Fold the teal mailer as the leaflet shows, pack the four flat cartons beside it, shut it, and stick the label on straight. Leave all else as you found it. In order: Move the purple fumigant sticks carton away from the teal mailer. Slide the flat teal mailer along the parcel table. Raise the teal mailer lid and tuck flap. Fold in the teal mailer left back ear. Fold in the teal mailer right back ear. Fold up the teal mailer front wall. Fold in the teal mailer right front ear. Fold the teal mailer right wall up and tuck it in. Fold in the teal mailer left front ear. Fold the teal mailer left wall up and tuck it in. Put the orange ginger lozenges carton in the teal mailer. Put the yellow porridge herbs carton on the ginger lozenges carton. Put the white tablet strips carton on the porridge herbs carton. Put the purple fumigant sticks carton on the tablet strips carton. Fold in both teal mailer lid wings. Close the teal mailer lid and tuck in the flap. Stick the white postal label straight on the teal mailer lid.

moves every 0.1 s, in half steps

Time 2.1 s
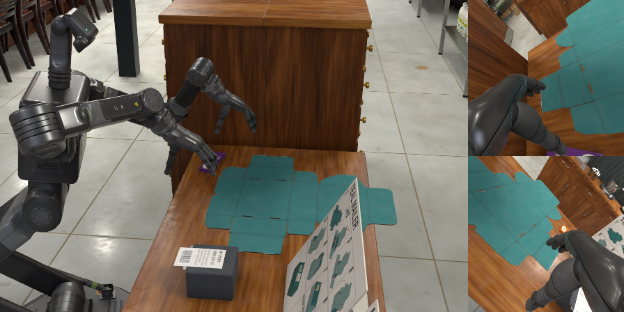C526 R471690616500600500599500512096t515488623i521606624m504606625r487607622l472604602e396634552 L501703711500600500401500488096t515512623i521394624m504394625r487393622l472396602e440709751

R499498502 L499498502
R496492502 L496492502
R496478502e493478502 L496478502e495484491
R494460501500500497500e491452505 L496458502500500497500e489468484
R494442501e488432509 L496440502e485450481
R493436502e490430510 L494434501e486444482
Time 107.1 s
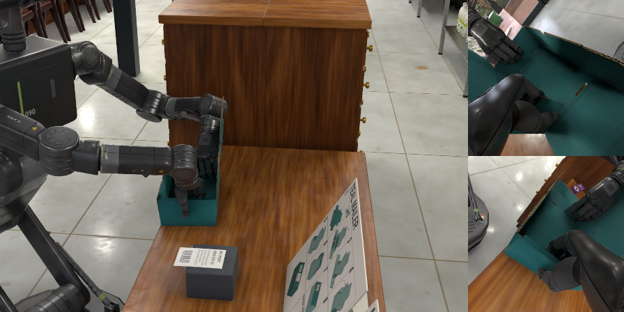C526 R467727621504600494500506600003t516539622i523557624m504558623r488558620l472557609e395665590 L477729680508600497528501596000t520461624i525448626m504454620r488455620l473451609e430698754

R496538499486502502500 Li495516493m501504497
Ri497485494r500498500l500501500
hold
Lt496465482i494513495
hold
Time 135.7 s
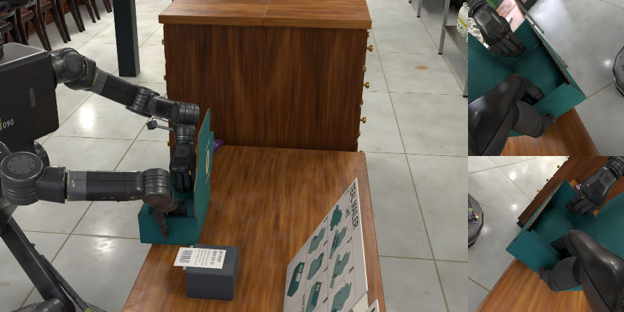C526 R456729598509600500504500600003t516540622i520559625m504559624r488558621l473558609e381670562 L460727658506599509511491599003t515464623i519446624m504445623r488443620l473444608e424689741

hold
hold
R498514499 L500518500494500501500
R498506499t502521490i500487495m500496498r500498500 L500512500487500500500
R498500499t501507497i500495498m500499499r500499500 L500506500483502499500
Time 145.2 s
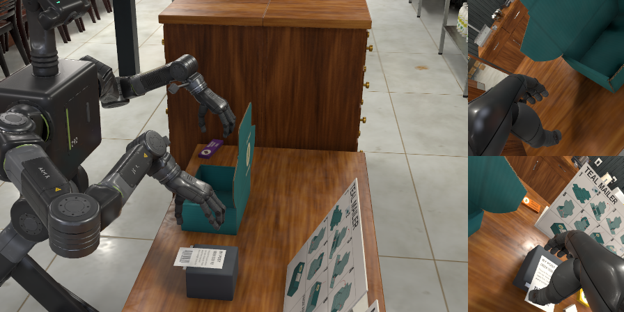C526 R482701569505600499599495491078t515500624i521593626m504593625r487594621l472593608e425660497 L486700704504600508410500543064t515493624i521414625m504414625r487413621l473411609e398682744

B530493528
B516496516
hold
hold
hold
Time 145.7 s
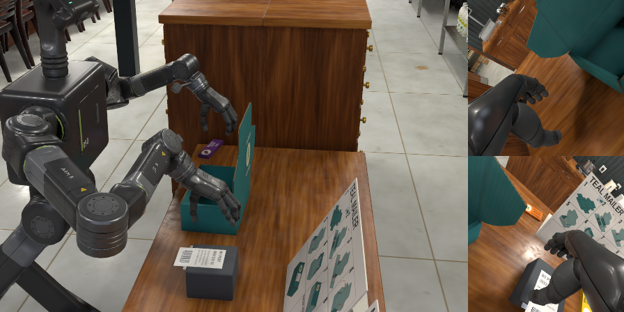C526 R488700571506600499600494495078t515500624i521593626m504593625r487594621l472593608e439660496 L487700706504600508408501539064t515493624i521414625m504414625r487413621l473411609e398682741

hold
hold
hold
hold
hold
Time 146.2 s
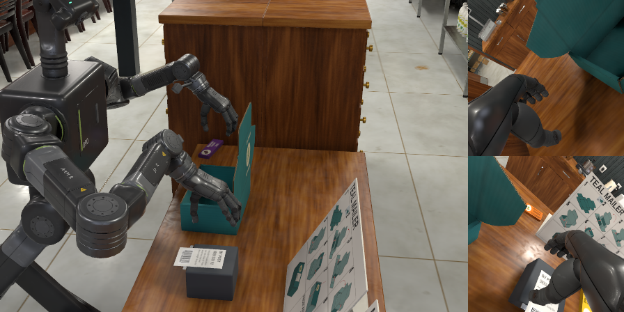C526 R489701571505600499600495495078t515500624i521593626m504593625r487594621l472593608e439660496 L487700706504600508408500539064t515493624i521414625m504414625r487413621l473411609e399682741

R506500499
R539506508506504502500
R577514515510506503500
R605520521514508505500
R610522522514508505500
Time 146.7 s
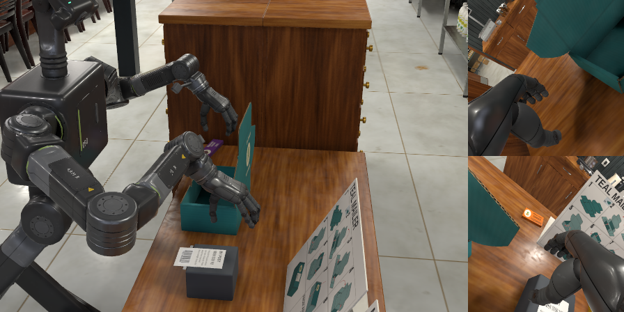C526 R503704574503600505600498491078t515500624i521593626m504593625r487594621l472593608e443662500 L487700706504600508408500539064t515493624i521414625m504414625r487413621l473411609e399682741

R609522526513510503500e542510548
R606522529512510501500
R603522537504512501500
R602522541497516500500
R598524543492518501500
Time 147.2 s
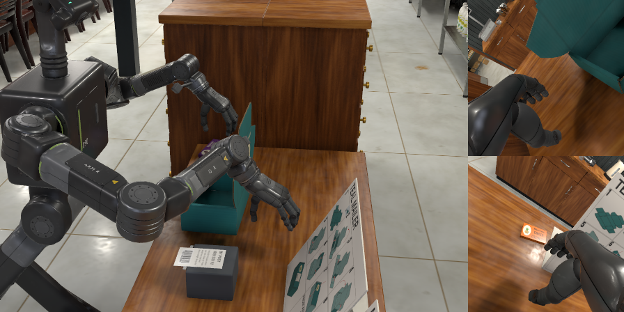C526 R527709583501600509598501481078t515500624i521593626m504593625r487594621l472593608e455664516 L487700706504600508408500539064t515493624i521414625m504414625r487413621l473411609e399682741

R595526541490516500500
R591526533491502498500e541494590
R587526522492486497500
R582524508494470498500
R580526501496464499500
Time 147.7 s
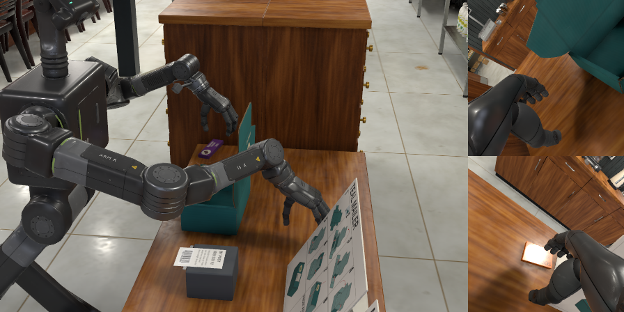C526 R548716588500600503599501488078t515500624i521593626m504593625r487594621l472593608e464664535 L487700706504600508408500539064t515493624i521414625m504414625r487413621l473411609e399682741

R579524496494460498500
R574524496494462498500
R550516498497474498500
hold
hold
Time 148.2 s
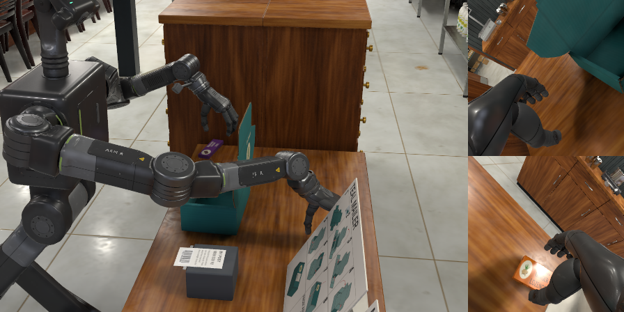C526 R560720588499600500600501509078t515500624i521593626m504593625r487594621l472593608e466664549 L488700706504600508408500539064t515493624i521414625m504414625r487413621l473411609e399682741

hold
hold
hold
R498528499
R498556499
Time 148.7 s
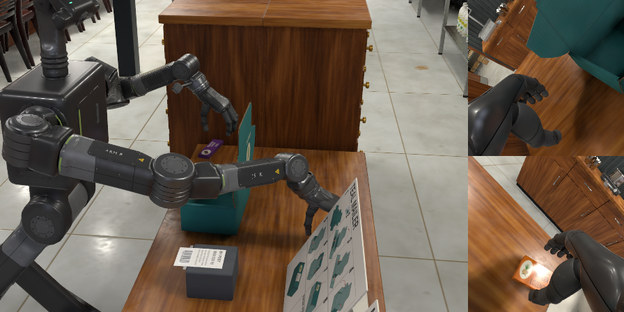C526 R560723588500600500600500509078t515500624i521593626m504593625r487594621l472593608e466664549 L487700706504600508408500539064t515493624i521414625m504414625r487413621l473411609e399682741

R497568498500498500500
R498552499t500504500i500498500m500497500r500497500l500497501
R498534499t500506500i500496500m500495500r500494500l500495502
R498524499t500506500i500496500m500495500l500494501
Rt500506500i500496500m500495500r500495500l500496500
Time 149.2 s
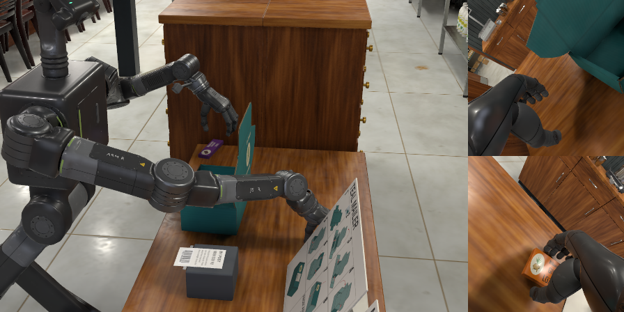C526 R560734588500600500599500510068t515506624i521589626m504589625r487588621l473587610e465670554 L487700706504600508408500539064t515493624i521414625m504414625r487413621l473411609e399682741

Rt500506500i500496500m500495500r500495500
R498498499t500505500i500496500m500495500r500495500l500496500
Rt500505500i500496500m500495500r500495500l500495500
R498498499t500504500i500496500m500495500r500495500l500495500
Rt500504500i500495500m500495500r500495500l500496500
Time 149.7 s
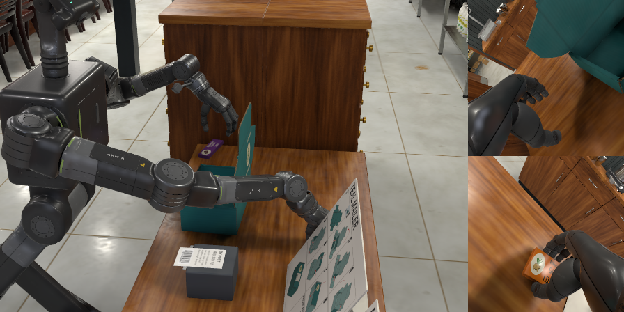C526 R560734588500600500599500510054t515513624i521583626m504581625r487581621l473580609e465670554 L487700706504600508408500539064t515493624i521414625m504414625r487413621l473411609e399682741

Rt500504500i500495500m500495500r500495500l500496500
Rt500499500i500495500m500501500r500495500l500495500
Ri500495500m500501500r500501500
Rt500504500i500499500m500499500r501500500l500499500
Rt500512499i500498499m500496499l500501500
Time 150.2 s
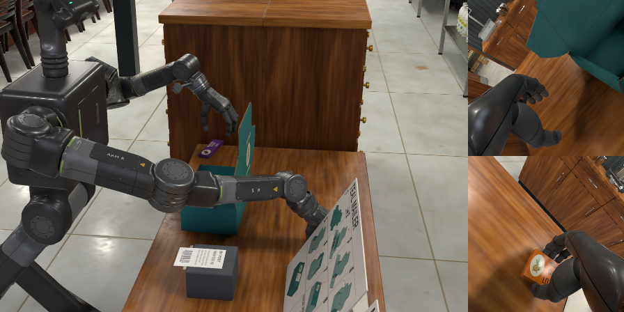C526 R560734588500600500599500510053t516512624i521579626m504580625r488579622l473575609e465670554 L487700706504600508408500539064t515493624i521414625m504414625r487413621l473411609e399682741

Rt500518498i500495499m500495499r500498500
Rt500516498i500493499
Ri500492499m500495499l500499500
Rm500494499
hold
R498490499
R496454499
R488418499500504500500e507462452
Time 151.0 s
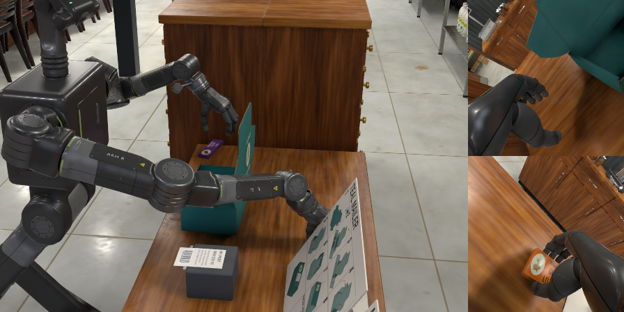C526 R560732588500600500599500510050t516514624i521579625m504579625r488579622l473575609e465669553 L487700706503600508408500539064t515493624i521414625m504414625r487413621l473411609e399682741

R467408500503516500500
R443426499504530501500
R420448499506540499500
R412458495506542499500
R406462490507536501500
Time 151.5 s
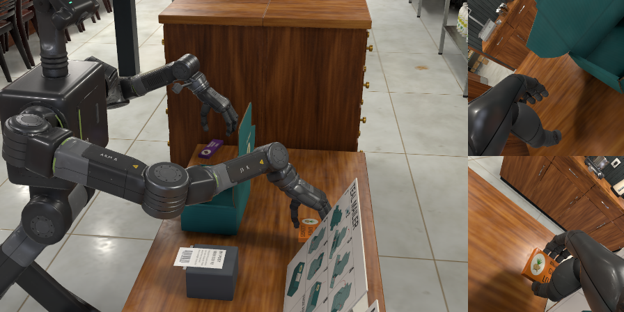C526 R547716588502600503599499488050t516514624i521579625m504579625r487579622l473575609e464664535 L487700706504600508408500539064t515493624i521414625m504414625r487413621l473411609e399682741

R402464480509526502500e475496428
R399468464509506502500e465494412
R393470452509492502500e450494395
R388474449507484501500e440498395
R383480455504484501500e438498407
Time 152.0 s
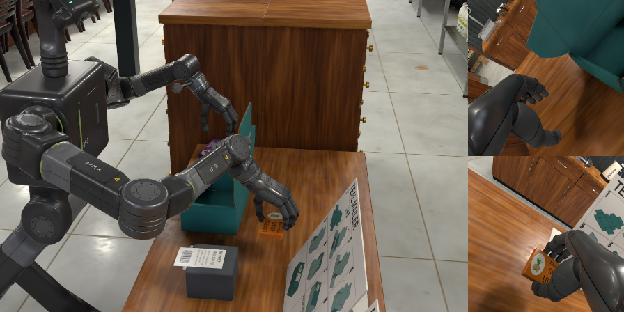C526 R524708581503600509598499482050t516514624i521579625m504579625r487579622l473575609e454663514 L487700706504600508408500539064t515493624i521414625m504414625r487413621l473411609e399682741

R379488467499488502500e445498427
R378494478495494504500e456500448
R377498496492498504500e472502471
R380502511492500504500e487504487
R386502533492500504500e509510512
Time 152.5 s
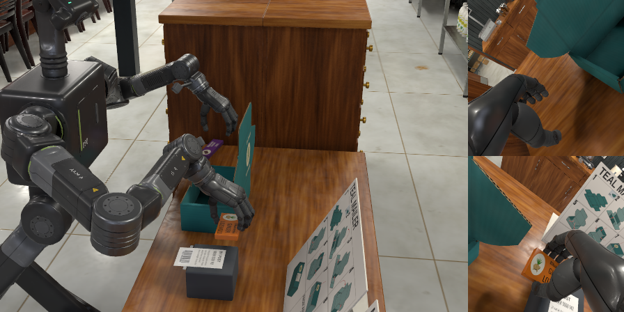C526 R496706577502600506599499487050t516514624i521579625m504579625r487579622l473575609e444663502 L487700706504600508408500539064t515493624i521414625m504414625r487413621l473411609e399682741

R398502553e527516536
R423500577497500500500e548522568
R450498593500502497500e562522593
R478498610499502494500e568522618
R496496619501504493500e565512629
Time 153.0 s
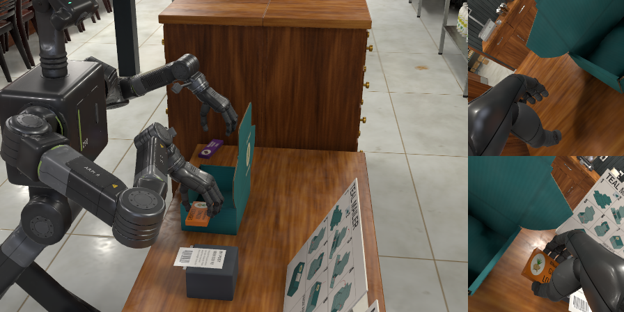C526 R480706595504600504599497485050t516514624i521579625m504579625r487579622l473575609e455668518 L487700706504600508408500539064t515493624i521414625m504414625r487413621l473411609e399682741

R507496625501504493500e563488635
R510496624502504491500e555464634
R512498621502504491500e543458630
R514502619502504491500e527476625
R517512612501502498500
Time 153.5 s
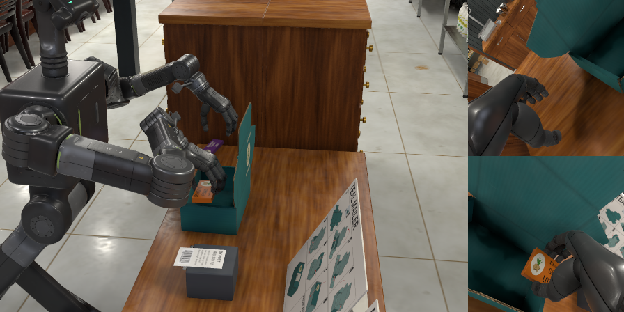C526 R482706622510599504598491482050t516514624i521579625m504579625r487579622l473575609e467662549 L487700706504600508408500539064t515493624i521414625m504414625r487413621l473411609e399682741

R523522601499500504500
R525534588497500508500
R525546572497500508500
R518562549498498509500t499515498r501497499
R511574529497498510500e480552532
